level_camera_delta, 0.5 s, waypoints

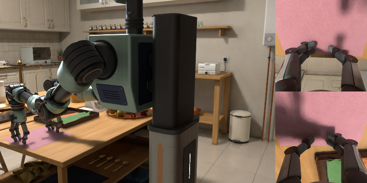R -452 448 1370, -2 100 -2, -83 -1 55, 33, tips 0 -27 147, 12 23 146, -12 23 147. L -559 447 1204, -1 100 4, 83 3 -56, 33, tips 0 27 147, 12 -23 147, -12 -23 147. Base. Camera 1226, 0 18 98, 100 0 0

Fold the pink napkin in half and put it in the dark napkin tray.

R506504495499500497497t500502499i500500500m500500500 L506502496499500499498t500499499i500500500m500500500 B500500500
